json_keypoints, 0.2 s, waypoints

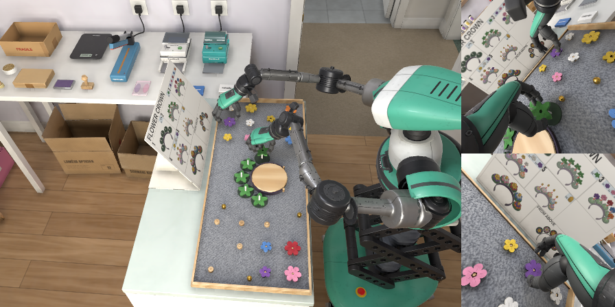R 685 -261 48, 1 0 -100, 96 26 1, 50, tips 15 14 124, 24 79 125, 6 79 125, -10 40 66, -22 39 59. L 544 -92 65, -1 1 -100, -95 30 1, 35, tips 15 -21 124, 24 -72 125, 6 -71 125, -10 -43 56, -22 -42 51. Base. Camera 515 883 1190, 10 -64 -76, -99 -9 -5
{"right": {"points": [684.2, -260.8, 168.4, 651.3, -269.8, 48.2, 718.6, -251.4, 48.6], "thumb": [14.9, 14.5, 124.4], "index": [24.2, 79.1, 125.5], "middle": [6.2, 79.4, 125.1], "ring": [-9.9, 39.9, 65.8], "little": [-21.7, 39.2, 59.2]}, "left": {"points": [544.6, -93.5, 185.0, 517.4, -84.0, 65.3, 570.1, -100.6, 64.7], "thumb": [15.2, -21.4, 124.0], "index": [23.6, -72.1, 125.5], "middle": [6.3, -71.3, 125.1], "ring": [-9.9, -42.9, 55.8], "little": [-21.8, -41.5, 50.7]}, "base": [0.0, 0.0, 0.000]}

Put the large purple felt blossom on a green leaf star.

{"right": {"points": [684.3, -260.3, 168.4, 651.2, -269.4, 48.2, 718.7, -250.9, 48.6], "thumb": [14.9, 14.3, 124.4], "index": [24.1, 79.3, 125.5], "middle": [6.2, 79.3, 125.0], "ring": [-9.9, 39.8, 65.7], "little": [-21.5, 39.3, 59.3]}, "left": {"points": [544.8, -96.2, 175.6, 525.0, -89.4, 55.7, 563.5, -101.5, 55.4], "thumb": [16.1, -34.9, 121.2], "index": [22.6, -66.0, 124.4], "middle": [6.3, -64.3, 123.1], "ring": [-10.0, -43.1, 55.7], "little": [-21.3, -41.2, 51.0]}}
